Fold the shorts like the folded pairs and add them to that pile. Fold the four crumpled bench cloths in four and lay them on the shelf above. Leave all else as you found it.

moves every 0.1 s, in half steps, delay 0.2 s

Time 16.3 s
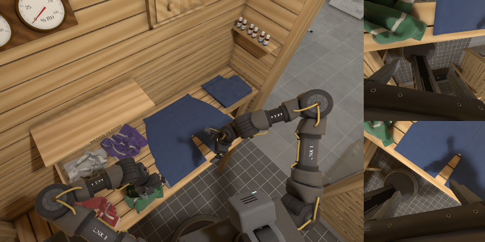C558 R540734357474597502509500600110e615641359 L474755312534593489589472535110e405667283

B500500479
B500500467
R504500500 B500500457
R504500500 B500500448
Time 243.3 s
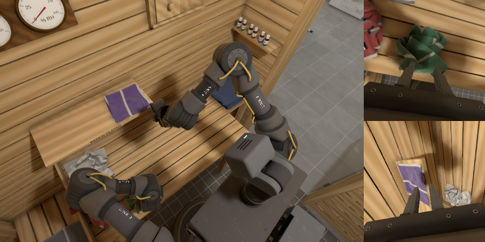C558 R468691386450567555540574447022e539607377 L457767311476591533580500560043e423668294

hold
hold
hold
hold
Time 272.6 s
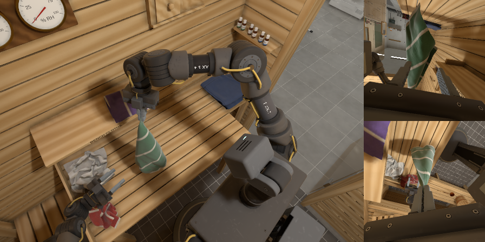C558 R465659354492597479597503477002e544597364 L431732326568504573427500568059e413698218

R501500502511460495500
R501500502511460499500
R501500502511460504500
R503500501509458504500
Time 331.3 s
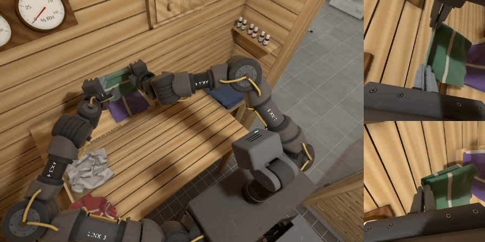C558 R448650412443531576519595475004e546610366 L425648394495526596518595475003e406643270

hold
hold
hold
hold
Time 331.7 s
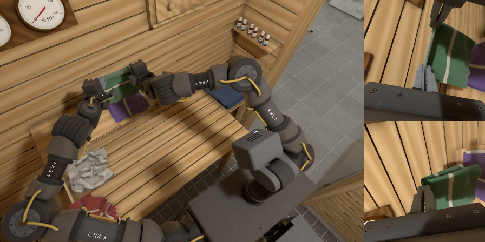C558 R448650412443531576519595475004e546610366 L425648394495526596518595475003e406643270

hold
hold
hold
hold
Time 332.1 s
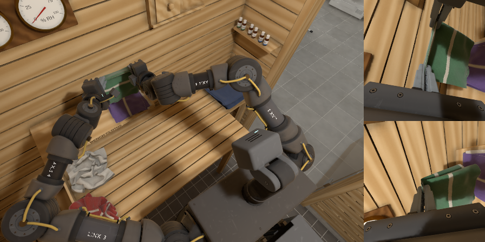C558 R448650412443531576519595475004e546610366 L425648394495526596518595475003e406643270

hold
hold
hold
hold
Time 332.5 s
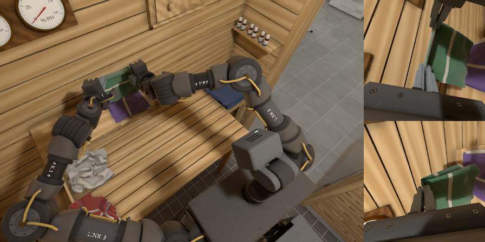C558 R448650412443531576519595475004e546610366 L425648394495526596518595475003e406643270

hold
hold
R499498503 L499500503
R489500519501500502500 L487500518
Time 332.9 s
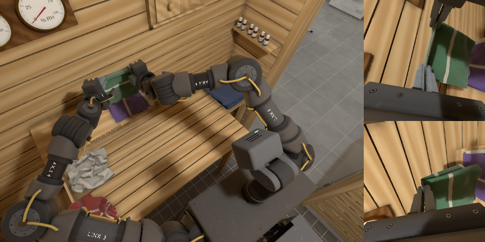C558 R448650412443531576519595475004e546610366 L425648394495526596518595475003e406643270

R475500535504500503500 L475502535503500501500
R465502547 L465504547504500503500
R463504552504500503500e479540521 L463506550
R464506549504498503500e479542524 L463506547504498504500
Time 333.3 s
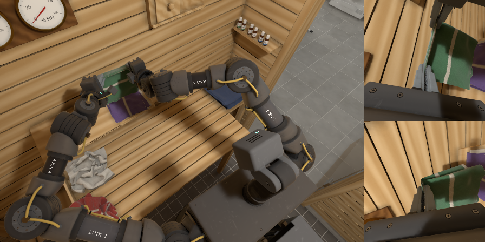C558 R445649416443530576518595476004e544612367 L422648399496525597518595476003e407643272

R467506546504498504500e478544522 L466506544
R469506545504500504500e476548519 L468506543504500504500
R468510543504500503500e473550513 L468508543504500503500
R466514544504500503500e471552510 L465514542
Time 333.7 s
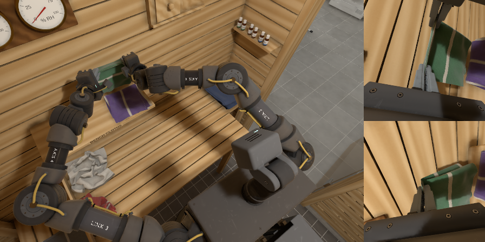C558 R438651426442527576516596478004e540620371 L414649408495523597516596478003e408645279

R466518544e470556506 L465518542503500501500
R471526539e470556504 L468526539503500501500
R476534532503500501500e477554507 L475534530
R491542513e494538519 L490542512503498501500
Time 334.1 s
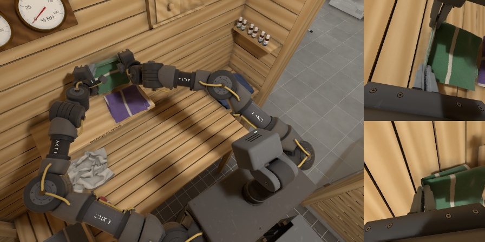C558 R431654435442526577515597479004e534631373 L408653417495522597515597479003e409648286

R506548495 L505546493
R518546478500500500500 L517546476500500500500
R525538470497500499500 L524538468497500499500
R530532462 L529534461496500497500
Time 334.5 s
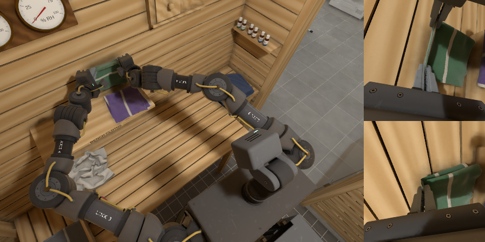C558 R430663437441525577515597480004e532639376 L406661419494520598515597481003e409653289

R532530461496500497500 L531532460496500497500
R532532461496500497500 L531532460496500497500
R530534462496500496500 L529534461494500496500e491502469
R530536462493500495500 L529536461494500496500e492502470
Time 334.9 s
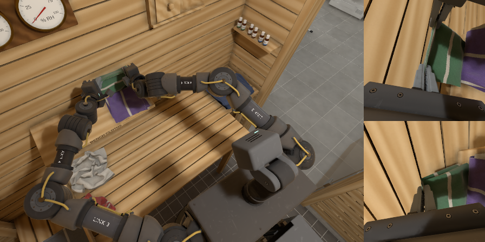C558 R435670429441527577516596478004e537637380 L412668411495523597516596478003e406656283

R530536462493502495500 L530534462493500495500
R529536463493502495500e504498503 L529536463493500495500
R529538463493500495500e504498503 L529536463493500495500
R528538466492500493500 L527540464493500495500
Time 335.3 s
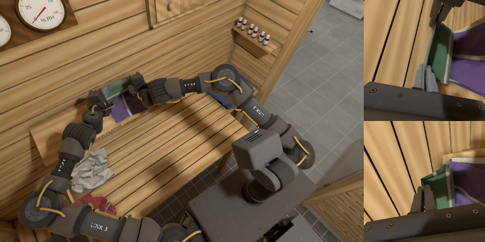C558 R441677422443532575519595474004e539636383 L418675404496527596519595474003e404657277

R528542466491500491500 L527542464490500494500
R526544467488500490500 L526546467488500490500
R525546470487500491500e497502499 L524546468487500491500
R523550470486502489500e498500496 L523548470486500489500
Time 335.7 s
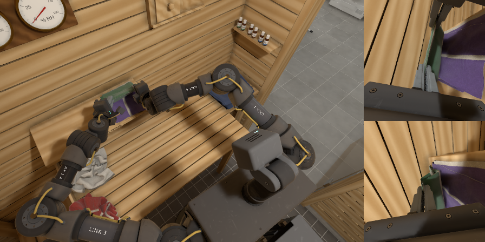C558 R446685414444539573523592469004e540636384 L423683397497533594523592469003e403659272

R523550470485500488500e495506498 L523550470485500488500
R521552471484500486500e497512504 L521552471482500487500
R521550476482500487500 L521550474482500487500
R514534484487500491500 L512532485487500491500
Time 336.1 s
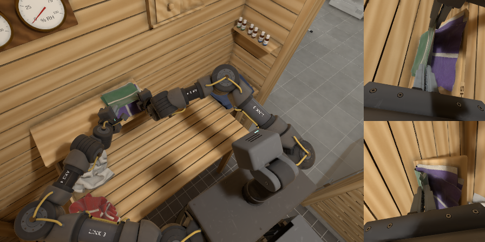C558 R451694408447550569530587460004e539637384 L427693391500542591530587460003e402660270

hold
L502502499
hold
hold
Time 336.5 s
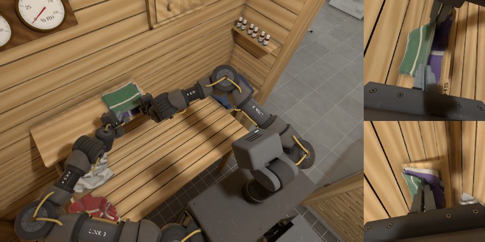C558 R453700406450557565534582454004e539639385 L430699388502548588534582454003e402661270

hold
hold
R502498499 L502498499
R502496499
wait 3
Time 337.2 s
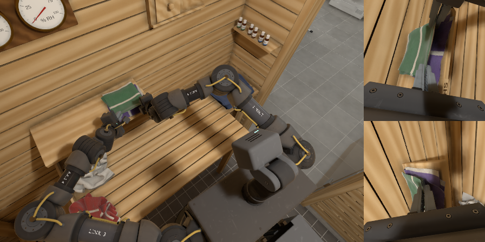C558 R453699406450557565534582454004e539639385 L430698388502548588534582454003e402660270

R501498502500500500510 L498498501500500500510
R499496503500500500512 L499494503500500500513
R497492504 L497492504
R497492504500500500513 L499492503500500500508
R499494503 L497494504
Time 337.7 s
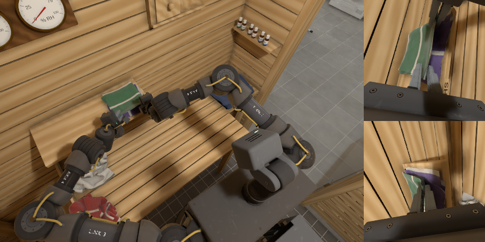C558 R453699406450557565534582454011e539639385 L429698388502548588534582454016e402660270

R499494503 L497494504
L499496503
R502496499 L504498498
R512496485 L514496484
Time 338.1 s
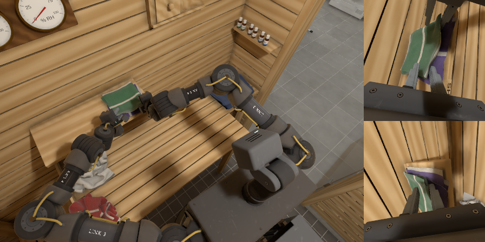C558 R452698407450557565534582454024e539638385 L429697389502548588534582454024e403660270

R523492470e502474486 L523492470
R529486461e504456476 L529486461
R530482458e504448469 L530482458
R531480460e505448466 L531480460
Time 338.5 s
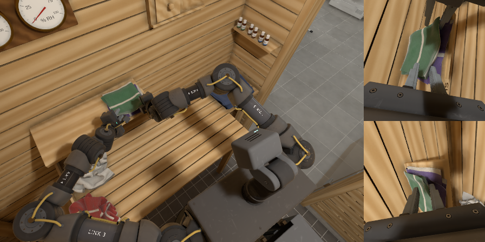C558 R454697404450557565534582454024e540636384 L431696386502548588534582454024e402659269

R530480462e506448463 L529480465
R528478466e508448462 L528478466
R525478470e510450462 L527476469
R517484480e507466474 L518482478
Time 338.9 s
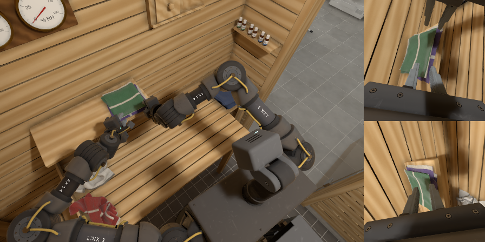C558 R460693396450557565534582454024e541626378 L437692378502548588534582454024e402656264

R509492491
hold
hold
hold
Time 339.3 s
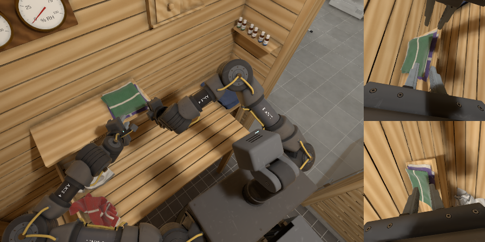C558 R464690392450557565534582454024e542618372 L441689373502548588534582454024e403654262

hold
R501498497
R500498496 L504498498
hold
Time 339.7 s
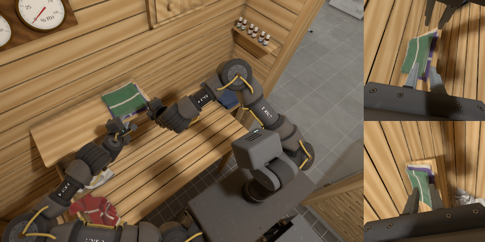C558 R464690392450557565534582454024e542619372 L440689374502548588534582454024e403654262

hold
L500500500
hold
hold
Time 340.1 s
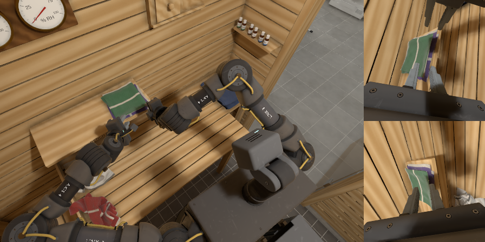C558 R463690391450557565534582454024e542619372 L440689374502548588534582454024e403653262

B500500498
R502500499 B500500493
B500500484
B500500475
R504500504 B500500468
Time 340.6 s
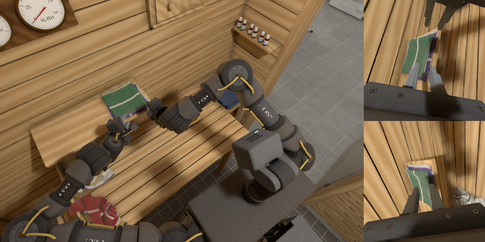C558 R464690392451557566534582454024e543619372 L441689374503548588534582454024e403654263

L504500504 B500500461
B500500453
B500500447
B500500441
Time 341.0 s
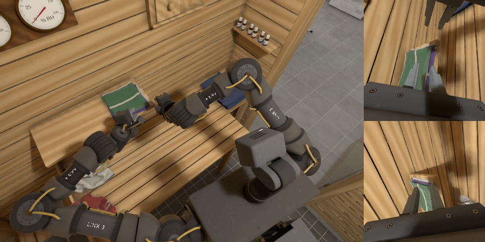C558 R476690401457557570530582451024e552618374 L451689385511548587530582451024e402654278

R503498501 L503498501 B500500436
B500500431
R504500500500502500500 B500500427
B500500423
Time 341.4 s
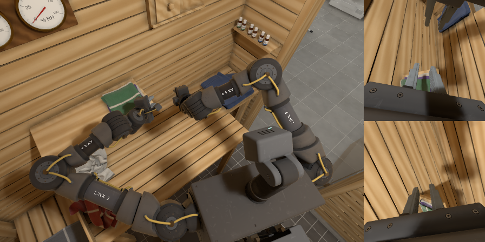C558 R499690413470557576521582447024e569618373 L472689403526548584521582446024e405653306

R502500499 L502500499 B500500419
B500500418
B500500417
B500500416
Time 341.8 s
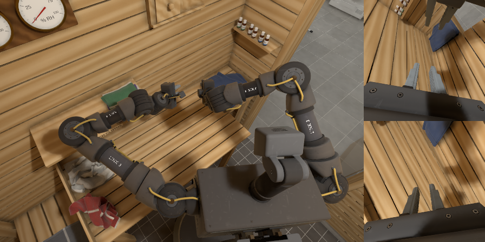C558 R532690424489557581507582443024e591618368 L503689420544548576508582443024e416653341

B500500417
B500500419
B500500420
B500500423
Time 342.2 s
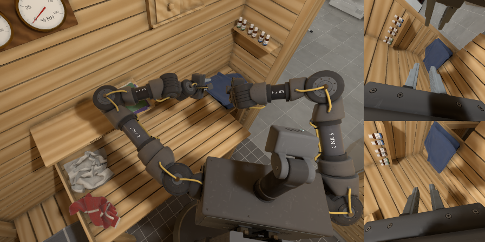C558 R570690426509557581493582443024e613618358 L541689429562548562493582443024e437653374

B500500428
B500500433
B500500438
R497498499 B500500443
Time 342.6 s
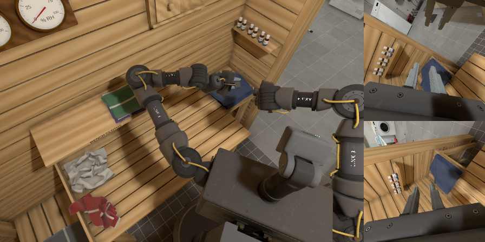C558 R605690419528557577480582446024e631618343 L577689429574548546480582446024e463653400

L497498499 B500500450
B500500456
B500500464
R498500501 B500500472
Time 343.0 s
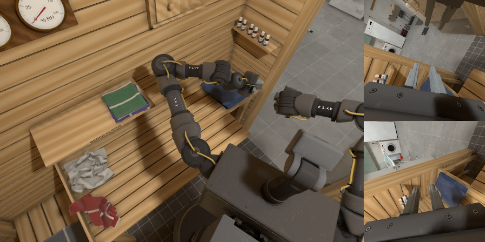C558 R629690409541557571471582451024e641618330 L603689424581548533471582450024e486653415

B500500479
R496500500 L496500502 B500500487
R496500500500498500500 B499500495
L496500500 B492500500
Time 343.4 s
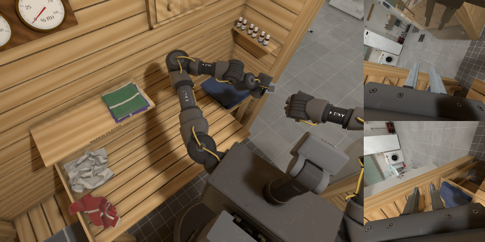C558 R640690403547557567467582453024e646619322 L617689419584548525467582453024e499653421

B479500501
R496496496 B464500501
B452500500
B444500500
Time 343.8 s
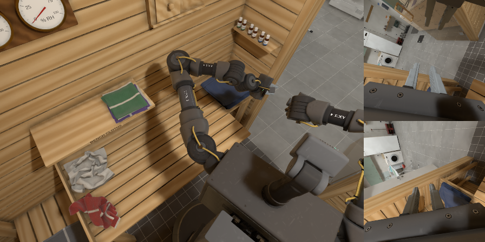C558 R640691400547558567466582453024e644619318 L616690417584549524466582453024e497654418

B440500500
B440500500
B444500500
B450500500
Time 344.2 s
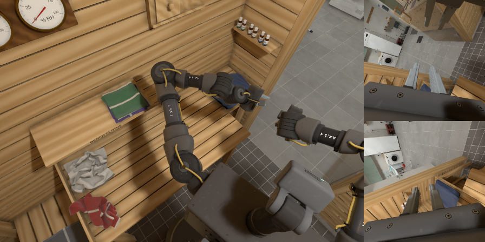C558 R623690381547557567467582454024e629618301 L600688398584548524467582454024e482654401

B461500500
B473500500
B487500500
B497500503
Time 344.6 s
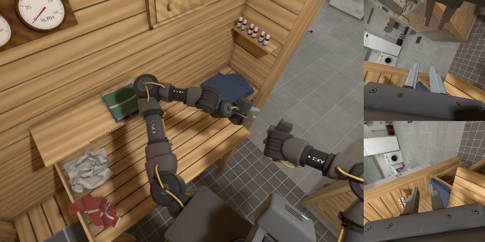C558 R609689364547557567467582454024e615619284 L585688381584548525467582454024e468654384

B501500509
B501500517
B500500525
L491494496 B500500532
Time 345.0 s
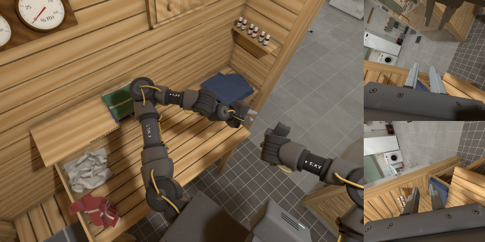C558 R607690364546557568467582453024e613619283 L583689380584548525467582453024e464654381

R494496496 B500500538
B500500545
L502504504 B500500551
R499502503 B500500557
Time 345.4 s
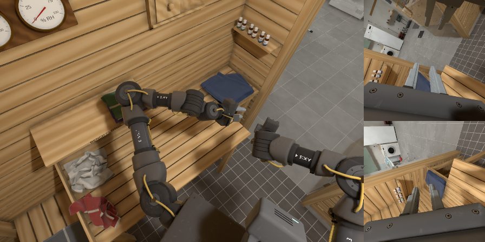C558 R594690370540557572472582451024e608618290 L569688384581548533472582450024e451654375

B500500562
B500500567
L496498497 B500500572
R499498498 B500500576
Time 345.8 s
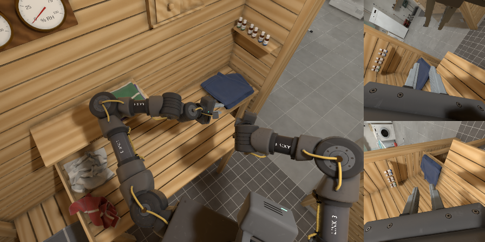C558 R571690380527557577480582446024e598619303 L544689390575548546480582446024e429654360

B500500578
B500500580
L499498498500498500500 B500500582
B500500583
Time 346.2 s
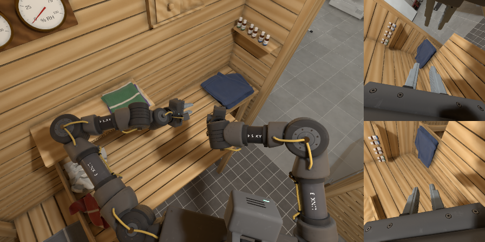C558 R537690386509557581493582443024e580619318 L508689390562548561493582443024e403654335

B500500585
B500500584
B500500584
B500500582
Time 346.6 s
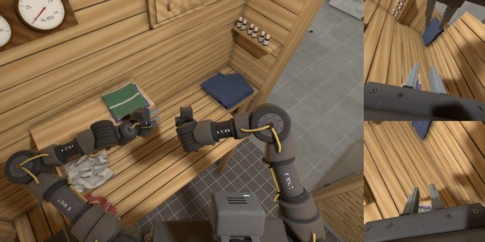C558 R500690384489557581507582443024e559619328 L471689380545548575508582443024e383654302

B500500579
B500500576
B500500573
R503500501 B500500569
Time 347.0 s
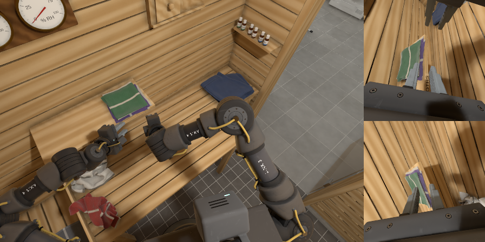C558 R464690373469557576521582447024e535619333 L437689362525548584522582447024e371654264

L503500501 B500500564
B500500559
B500500553
B500500547
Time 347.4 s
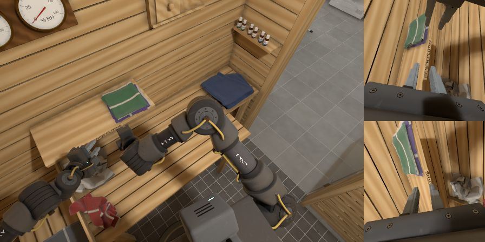C558 R437690357454557568532582452024e514619333 L412689340507548587532582452024e369654231

L504500503 B500500541
B500500534
R504500503 B500500527
B500500519
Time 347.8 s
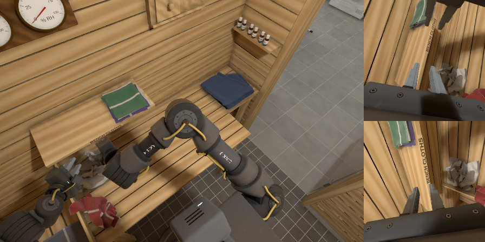C558 R420690342445557561538582457024e500619330 L399689323494548587539582458024e371654208

L502498504500502500500 B500500512
R502500504
hold
hold
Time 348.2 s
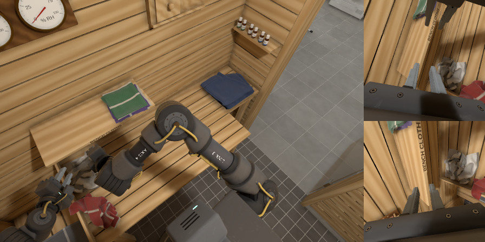C558 R414690336441557557541582460024e495619329 L394689315489548587541582460024e373654199

hold
L502500499
hold
hold
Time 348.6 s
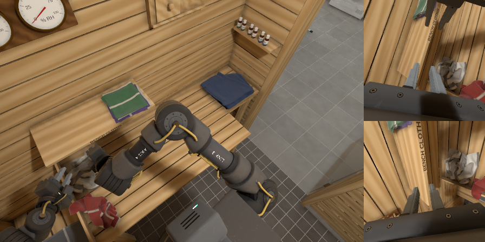C558 R414690336441557557541582460024e495619329 L394689315489548587541582460024e373654199

hold
R505516497499494498500 L491510487502494486500
R511530495499486498500 L484522472504486471500
R513540494499482498500 L478530464505482462500
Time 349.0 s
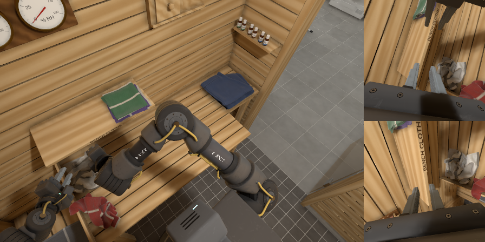C558 R414690336441557557541582460024e495619329 L394689315489548587542582460024e373654199

R513540494499482498500 L478530464505482462500
R512542492498482496500 L478530466505482462500
R512540492496482497500 L479530468504482462503
R510542493496482497500 L481532467504484462500
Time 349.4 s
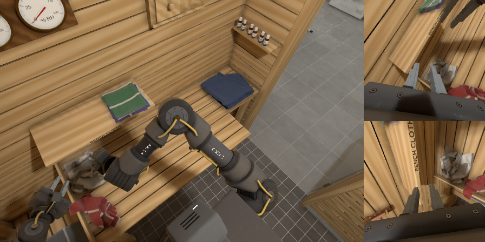C558 R416698335436559549547581465024e496622335 L389694308491548587565569469024e373659190

R511542495498482496500 L479532468505484462500
R508542494498482496500e508526534 L479534468505482462500
R507540492499482498503e511524535 L479534468505482462500
R505542493499480498500e512528537 L482534469505482462500
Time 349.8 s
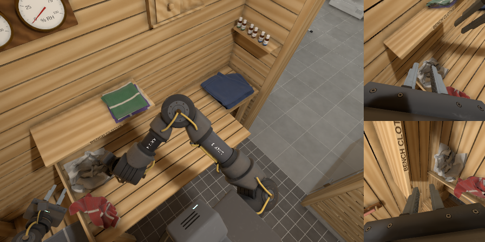C558 R418706333431561540553579469024e497626342 L385701302493548588584550479027e375665181

R504542496498480496500 L483534471505482462500
R503544496496482497500 L481534471504484462500
R503544496497482499500 L481538471504484462503
R500548496500482500500 L479540468504482462500
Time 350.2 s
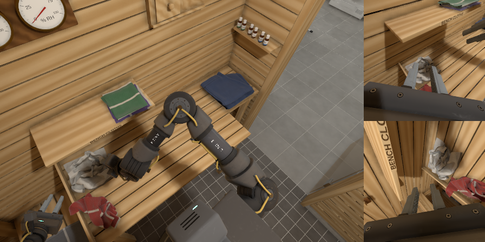C558 R419714332428562530558578476027e500632349 L381708296495546588596526492027e377670173

R499550494500482500500 L480544465503482461500
R499550494498482501500e514550538 L478546464501484462500
R497550495498482501500e515550535 L478546464501484462500
R497552495498480501500e514552533 L478546466503484461500
